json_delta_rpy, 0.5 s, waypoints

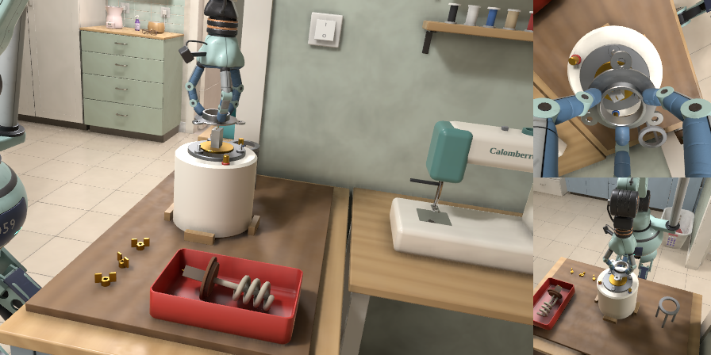R 482 89 262, 0 0 -100, -53 85 0, 49, tips 0 -34 146, 29 17 146, -26 15 145. Base. Camera 760 -838 494, -16 92 -36, 97 21 10

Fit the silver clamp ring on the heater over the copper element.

{"arm": {"position": {"x": 8.1, "y": -11.1, "z": -33.3}, "rotation": {"roll": -0.3, "pitch": -0.2, "yaw": 0.0}, "grip": 0.25, "thumb": {"thumb_x": 0.0, "thumb_y": 14.4, "thumb_z": -4.4}, "index": {"index_x": -17.1, "index_y": -12.2, "index_z": -7.0}, "middle": {"middle_x": 14.6, "middle_y": -8.9, "middle_z": -5.9}}, "base": {"forward": 0.1, "left": -0.1, "turn_left": 0.0}}
